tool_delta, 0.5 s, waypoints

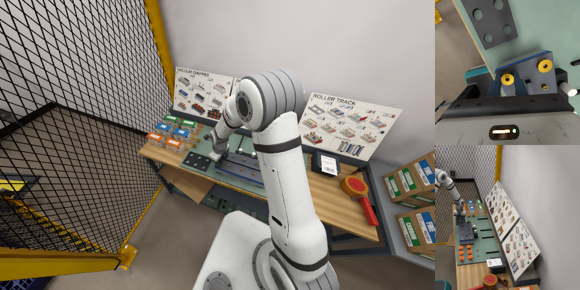R 10 692 424, 0 100 0, 60 0 80, 27. Base. Camera 1574, 0 79 62, 100 0 0

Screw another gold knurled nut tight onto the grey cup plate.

R500501503501500536474 B500500500
